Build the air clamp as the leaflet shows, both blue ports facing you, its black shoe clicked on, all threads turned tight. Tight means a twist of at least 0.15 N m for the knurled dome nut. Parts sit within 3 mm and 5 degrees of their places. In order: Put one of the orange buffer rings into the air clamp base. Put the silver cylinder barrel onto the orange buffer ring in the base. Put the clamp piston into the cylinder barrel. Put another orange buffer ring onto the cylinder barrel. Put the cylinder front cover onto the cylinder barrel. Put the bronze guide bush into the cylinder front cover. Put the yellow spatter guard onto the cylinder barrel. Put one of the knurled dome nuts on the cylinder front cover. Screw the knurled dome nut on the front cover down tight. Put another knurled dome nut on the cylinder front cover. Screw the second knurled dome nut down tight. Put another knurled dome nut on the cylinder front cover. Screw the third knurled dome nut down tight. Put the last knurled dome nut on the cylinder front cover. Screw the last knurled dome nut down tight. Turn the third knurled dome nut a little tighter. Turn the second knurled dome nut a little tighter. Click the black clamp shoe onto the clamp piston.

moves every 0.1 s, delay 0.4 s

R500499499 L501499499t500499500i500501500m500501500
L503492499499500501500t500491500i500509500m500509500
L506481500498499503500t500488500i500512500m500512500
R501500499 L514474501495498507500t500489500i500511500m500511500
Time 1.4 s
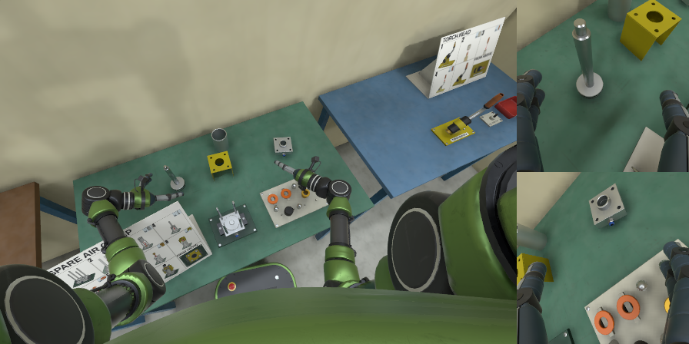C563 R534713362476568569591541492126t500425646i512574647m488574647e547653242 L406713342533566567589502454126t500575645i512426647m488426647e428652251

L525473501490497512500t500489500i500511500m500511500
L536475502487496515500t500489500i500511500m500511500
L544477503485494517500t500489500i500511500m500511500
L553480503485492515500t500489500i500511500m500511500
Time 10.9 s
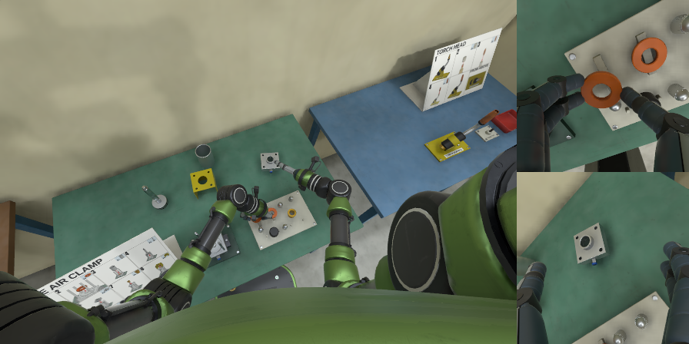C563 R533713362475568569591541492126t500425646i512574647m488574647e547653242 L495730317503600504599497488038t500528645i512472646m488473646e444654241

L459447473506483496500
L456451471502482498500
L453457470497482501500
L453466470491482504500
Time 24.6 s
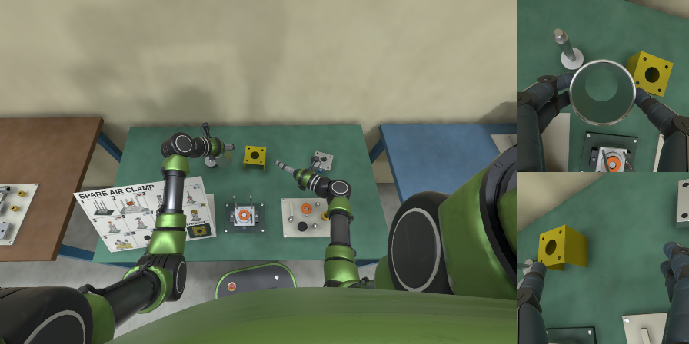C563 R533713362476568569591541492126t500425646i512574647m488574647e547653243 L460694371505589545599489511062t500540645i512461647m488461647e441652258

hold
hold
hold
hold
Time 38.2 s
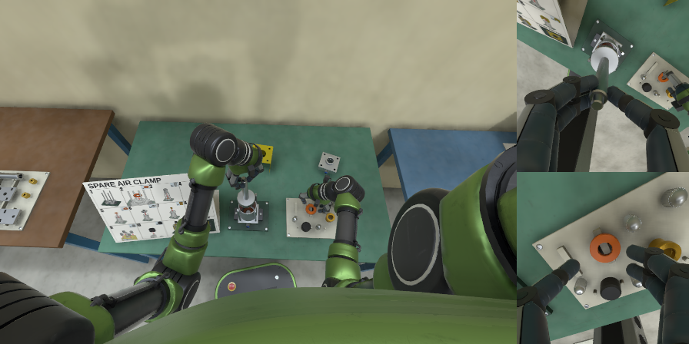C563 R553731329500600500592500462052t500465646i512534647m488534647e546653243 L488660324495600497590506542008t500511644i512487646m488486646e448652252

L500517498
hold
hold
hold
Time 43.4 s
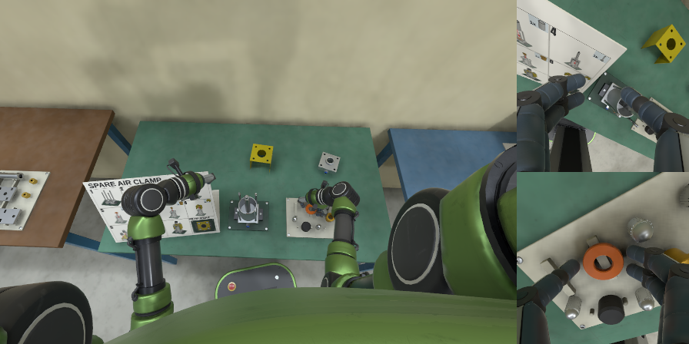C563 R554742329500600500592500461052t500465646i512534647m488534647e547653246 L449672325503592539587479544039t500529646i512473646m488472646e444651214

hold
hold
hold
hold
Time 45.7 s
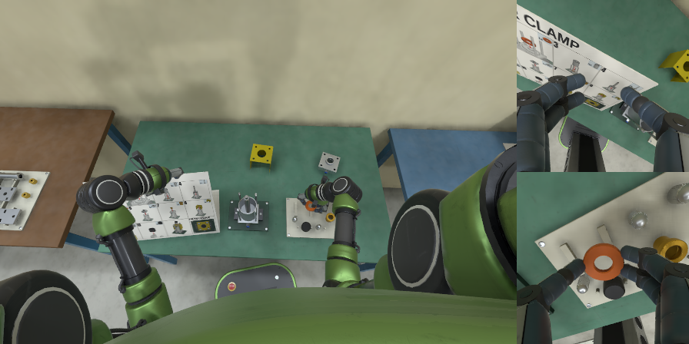C563 R550729329500600501593500463038t500472645i512528647m488526647e546653242 L429664325494592540588486546039t500529646i512473646m488472646e447653223

R443450492513492507500
R442452492516492509500
R441454492516492510500
R439456492512491508500
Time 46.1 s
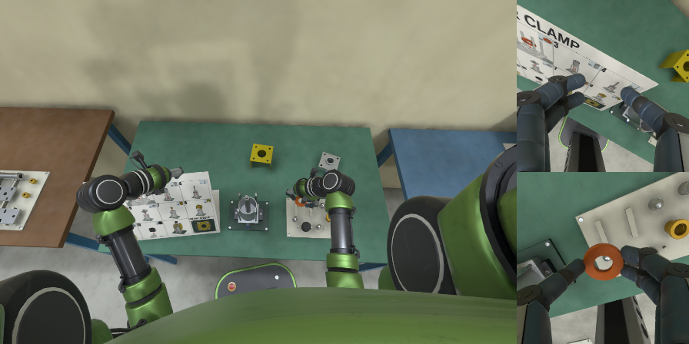C563 R536711328499600506595503470038t500472645i512528647m488526647e548651234 L429664325494592540588486546039t500529646i512473646m488472646e447653224

R437459493506490504500
R439463495497490498500
R441468497489489493500
R445473498484490490500
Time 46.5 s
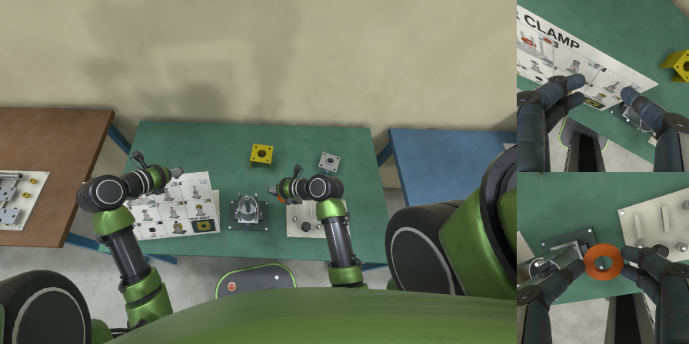C563 R518697326490597521597514480038t500472645i512527647m488526647e554649226 L429664325494592540588486546039t500529646i512473646m488472646e447653224

R451478498482491488500
R462491497484494489500
R474503497489496492500
R486509497493498495500
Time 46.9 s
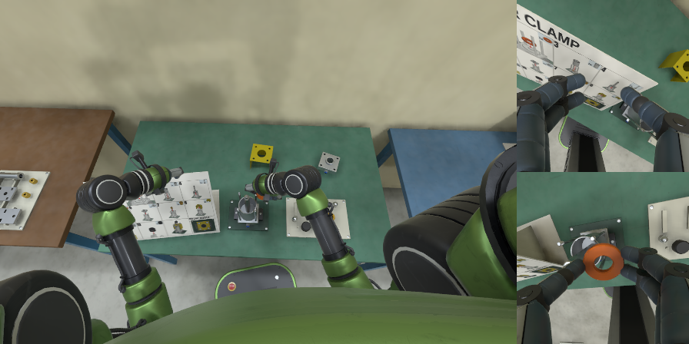C563 R499686325490598517599512490038t500472645i512527647m488526647e560651235 L429664326494592540588486546039t500529646i512473646m488472646e447653224

hold
hold
hold
R500500500
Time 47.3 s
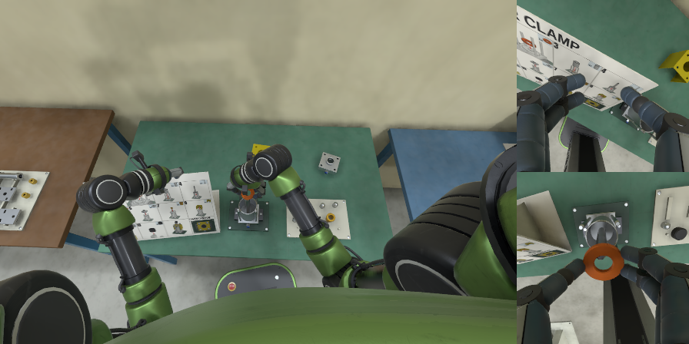C563 R489684323501600502600499496038t500472645i512527647m488526647e553654253 L429664325494592540588486546039t500529646i512473646m488472646e447653223

hold
R500500500
R501505499501500501500
R502511498
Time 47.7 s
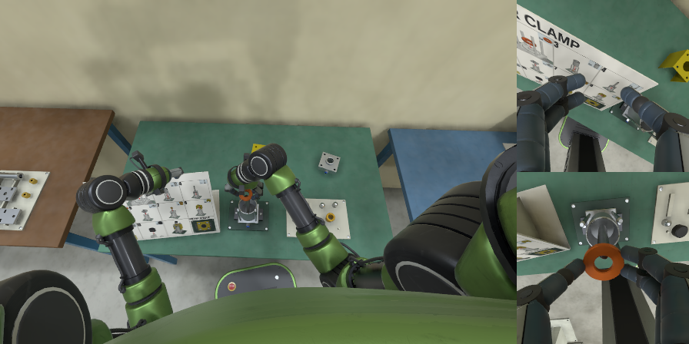C563 R487685323502600500600498496038t500472645i512527647m488526647e551654255 L429664325494592540588486546039t500529646i512473646m488472646e447653223

R502516498501500501500
R502518498501500501500
R501517499
R501516499
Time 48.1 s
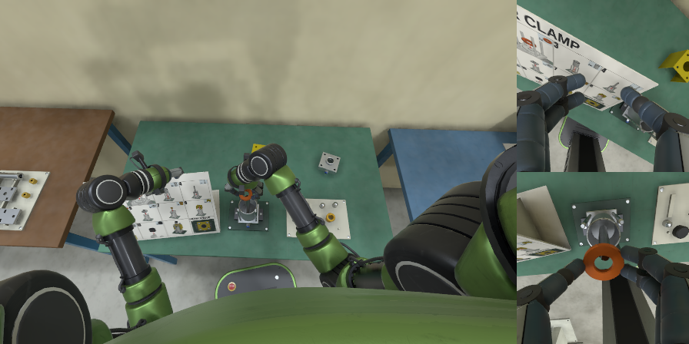C563 R487686323502600500600498496038t500472645i512527647m488526647e551654255 L429664325494592540588486546039t500529646i512473646m488472646e447653223

R500519499
R500524499
R501530499
R501533499
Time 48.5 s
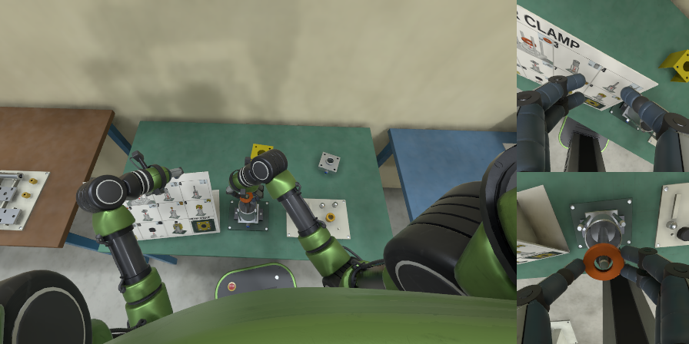C563 R488691323501600501600499496038t500472645i512527647m488526647e552654253 L429664325494592540588486546039t500529646i512473646m488472646e447653223

R501534499
R501533499
R500527499
R500521499
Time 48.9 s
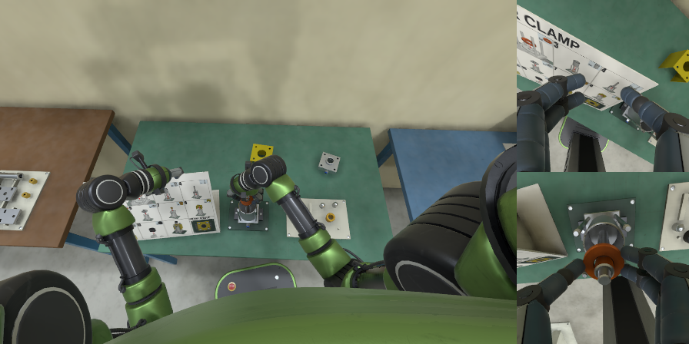C563 R488699323501600501600499497038t500472645i512527647m488526647e553654252 L429664325494592540588486546039t500529646i512473646m488472646e447653224

hold
R501506498
hold
hold
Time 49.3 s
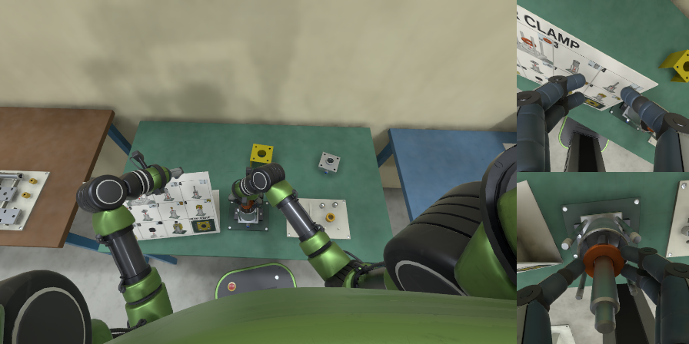C563 R488708323501600501600499496038t500472645i512527647m488526647e554654251 L429664325494592540588486546039t500529646i512473646m488472646e447653223

R500500499
hold
Rt500506499i500494499m500495499
Rt500502500i500498500m500498500
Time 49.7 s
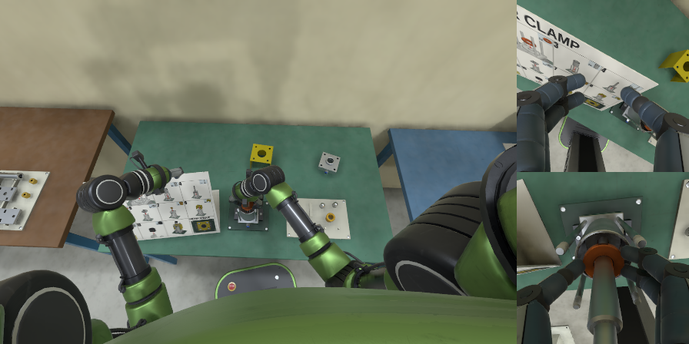C563 R488711323501600501600499496038t500472645i512527647m488526647e554654251 L429664325494592540588486546039t500529646i512473646m488472646e447653223

R500499499500501500500t500499500i500501500m500501500
Rt500498500i500502500m500502500
R500497499500500500500t500497500i500503500m500503500
R501487499t500496500i500504500m500504500
R501474499t500489500i500511500m500512500
R501455499t500481500i500519500m500520500
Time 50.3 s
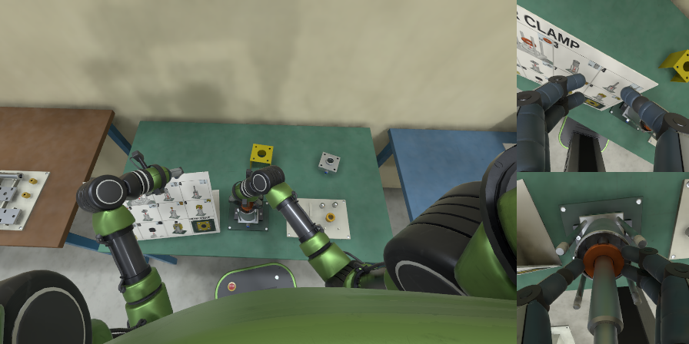C563 R488711323501600501600499496040t500471645i512529647m488528647e554654251 L429664325494592540588486546039t500529646i512473646m488472646e447653223

R501441499t500476500i500524500m500525500
R503430501501500500500t500481500i500519500m500520500
R507430503503501501500i500511499m500511499
R522447512507502503500
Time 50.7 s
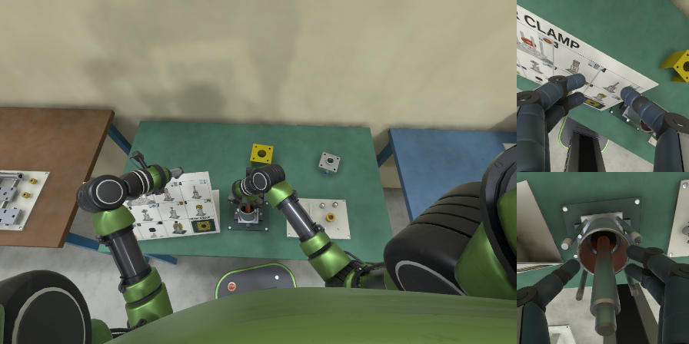C563 R488706323501600501600499496056t500463646i512536647m488536647e554654251 L429664325494592540588486546039t500529646i512473646m488472646e447653223

R538469521512504506500
R550496528516506508500m500501500
R556515532519507508500
R558527533519508507500
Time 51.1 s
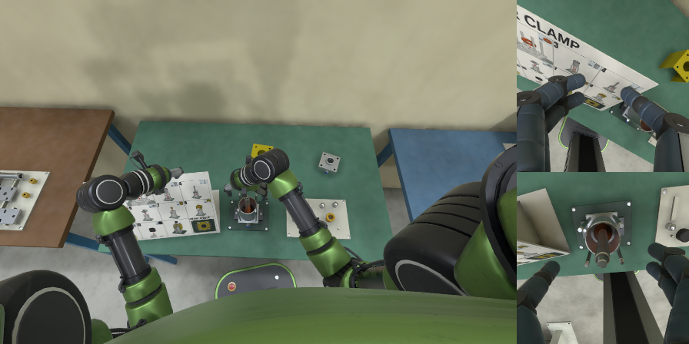C563 R489686324500600503600500496100t500441646i512558647m488558647e553654253 L429664325494592540588486546039t500529646i512473646m488472646e447653223

R558533534518508506500
R558535535516508504500
R558536536514508502500
R557536536511508500500
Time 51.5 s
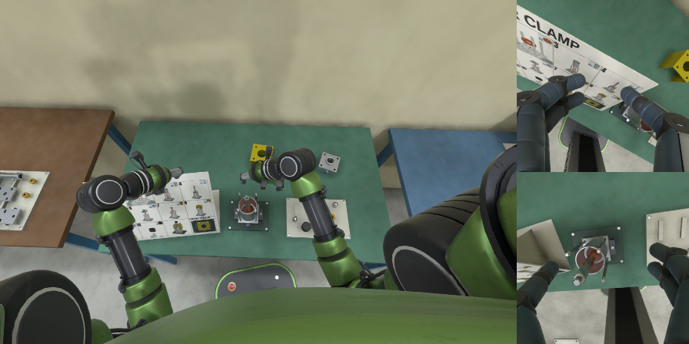C563 R502684333492598518599510491101t500440646i512559647m488559647e555653245 L429664325494592540588486546039t500529646i512473646m488472646e447653223

R557536536508508498500
R557536537506508497500
R557536537504507495500
R557536537503507494500
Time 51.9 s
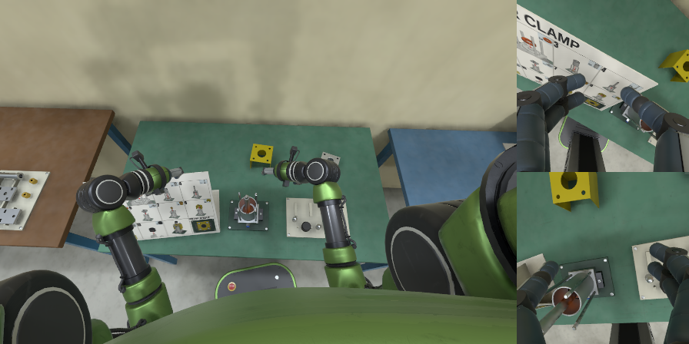C563 R520694345489593535597517485101t500440646i512559647m488559647e553652238 L429664325494592540588486546039t500529646i512473646m488472646e447653224

R557535536501507494500
R557534536501507494500
R557534536500506494500
R556534536500506493500
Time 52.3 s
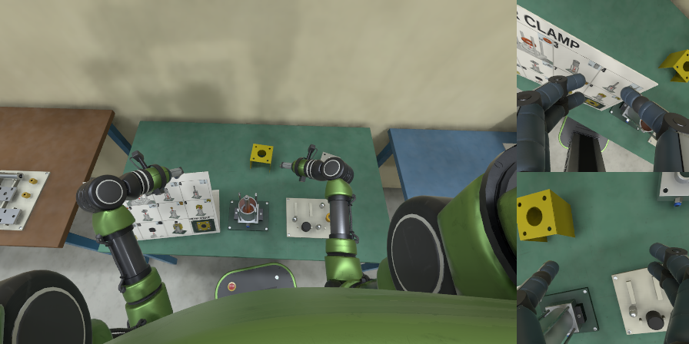C563 R537706357495591541597515479101t500440646i512559647m488559647e549653243 L429664325494592540588486546039t500529646i512473646m488472646e447653224

R556534536499506493500
R556534536499506493500
R555532535499506494500
R547527530499506495500
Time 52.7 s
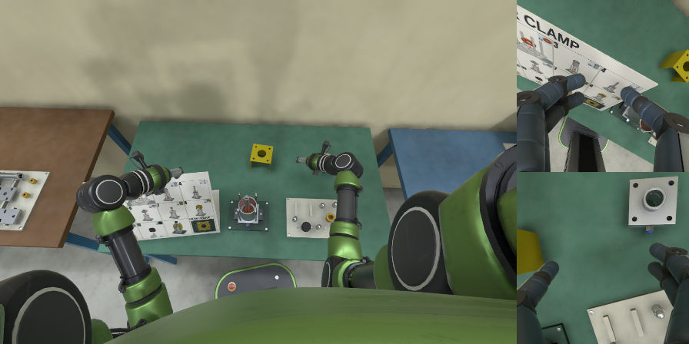C563 R555717368503591542596510472101t500440646i512559647m488559647e550654255 L429664325494592540588486546039t500529646i512473646m488472646e447653223

R536521523499505495500
R523513514
R511506506500501498500
hold
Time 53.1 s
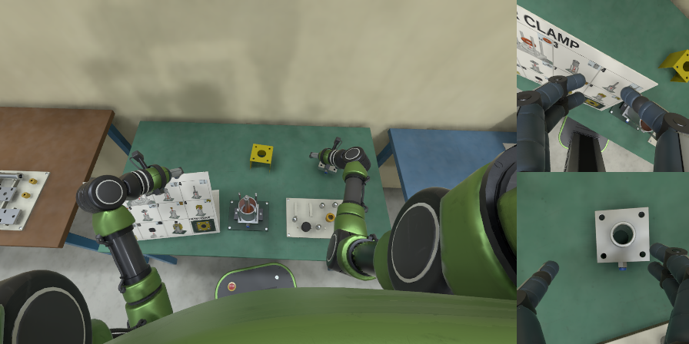C563 R572727380511591540594503467101t500440646i512559647m488559647e555653271 L429664325494592540588486546039t500529646i512473646m488472646e447653223

hold
hold
hold
hold
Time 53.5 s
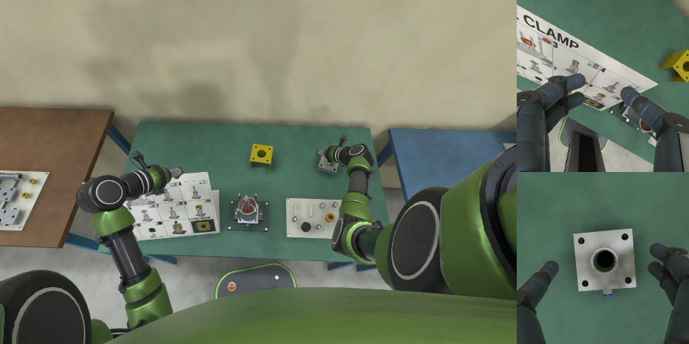C563 R579732384515591539593500463101t500440646i512559647m488559647e559651280 L429664325494592540588486546039t500529646i512473646m488472646e447653223

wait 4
R500506499
R501514499
R501522499
R501525499
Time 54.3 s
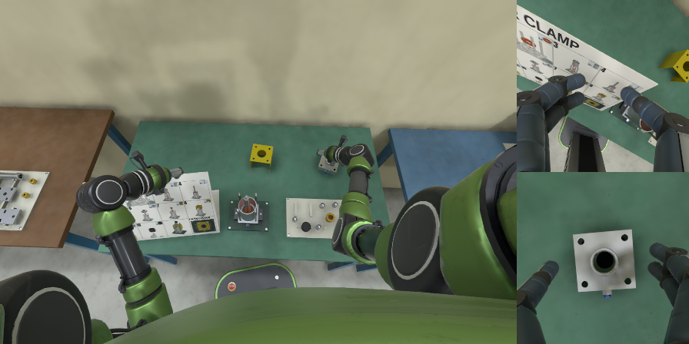C563 R579732384515591539593500464101t500440646i512559647m488559647e559651280 L429664325494592540588486546039t500529646i512473646m488472646e447653223

R500524498
R500520499
R500514498
hold
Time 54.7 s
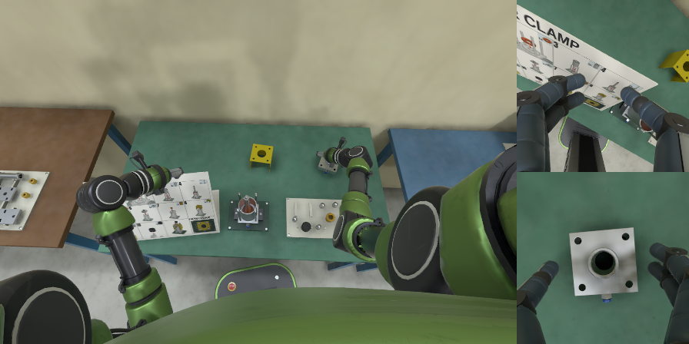C563 R580736384515591539593500464101t500440646i512559647m488559647e560650282 L429664325494592540588486546039t500529646i512473646m488472646e447653223

R500502499
hold
hold
Rt500503500i500496500m500496500
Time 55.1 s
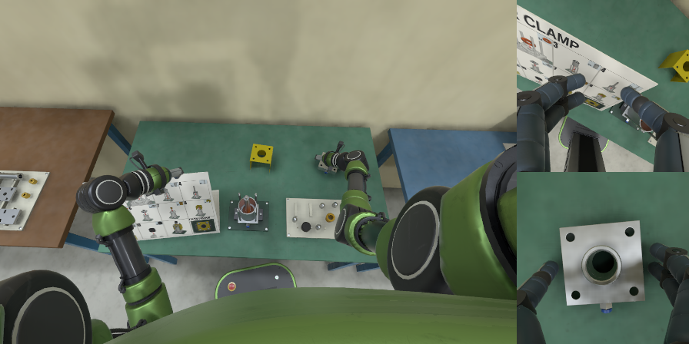C563 R580743384515591539593500464101t500440646i512559647m488559647e561649286 L429664325494592540588486546039t500529646i512473646m488472646e447653223

R499499499500501500500t500504500i500495500m500495500
Rt500504500i500495500m500495500
R500499499500500500500t500504500i500495500m500495500
R500499499t500504500i500495500m500495500
R500499499500500500500t500504500i500494500m500495500
Rt500504500i500494500m500495500
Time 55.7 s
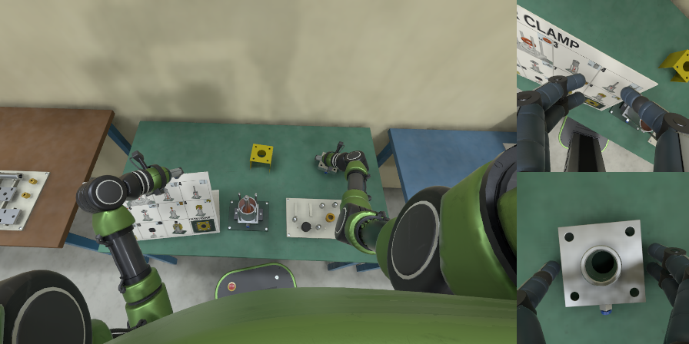C563 R580743384515591539593500463096t500442646i512556646m488556647e561648286 L429664325494592540588486546039t500529646i512473646m488472646e447653223

R500499499500500500500t500504500i500495500m500495500
Rt500504500i500499500m500495500
Rt500505500i500495500
Rt500518499i500485500m500486500
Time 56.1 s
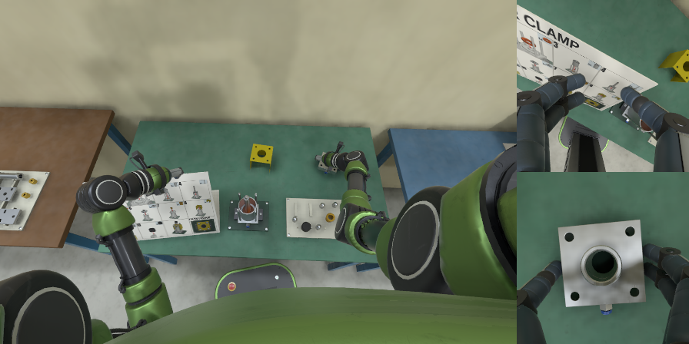C563 R580743384515591539593500463086t500447646i512550646m488551647e561648286 L429664325494592540588486546039t500529646i512473646m488472646e447653223

R499497499t500531496i500475498m500476498
R498487499t500535494i500472497m500473497
R495475496t500536493i500471496m500472496
R486460490501498501500
R474450481501497503500m500471496
R463448473502496504500
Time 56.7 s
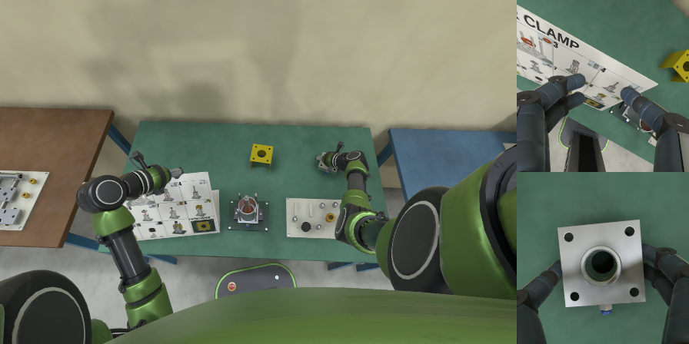C563 R580743384516591539593500463078t500451645i512546647m488546647e561648286 L429664325494592540588486546039t500529646i512473646m488472646e447653223

R455450469502495505500
R452454466501495505500
R450456465501494505500
R449457465501494505500
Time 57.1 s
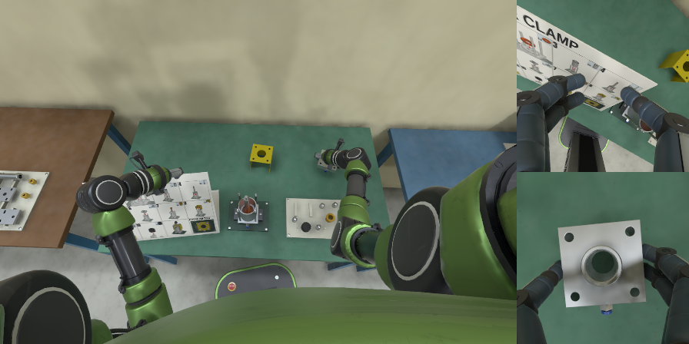C563 R575732381513591540594502465077t500452645i512546647m488546647e558651278 L429664325494592540588486546039t500529646i512473646m488472646e446653222

R449458465501494506500
R448459464500494506500
R448460464500494506500
R447462463499494505500
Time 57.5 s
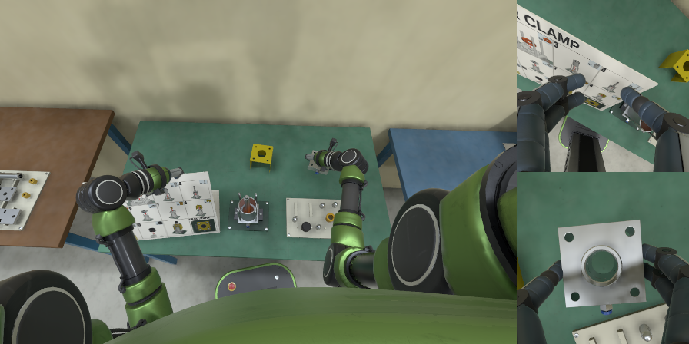C563 R561718371507591541595507470077t500452645i512546647m488546647e552654263 L429664325494592540588486546039t500529646i512473646m488472646e447653223

R447463463499494505500
R446464463499494505500
R446465462499494504500
R445466462499494502500
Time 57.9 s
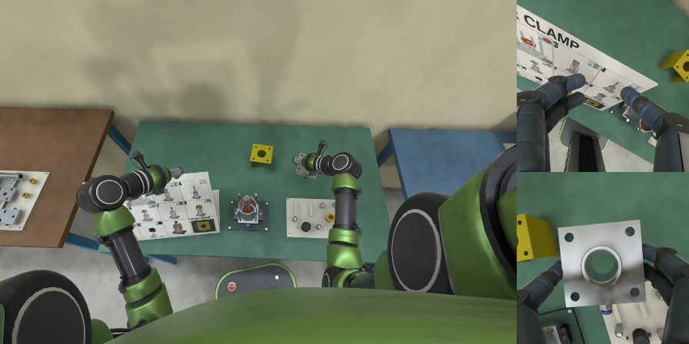C563 R545706361499591542596512476077t500452645i512546647m488547647e549654249 L429664325494592540588486546039t500529646i512473646m488472646e447653223

R445467461499494500500
R444468462500494498500
R444469461500494496500
R443471460501494494500
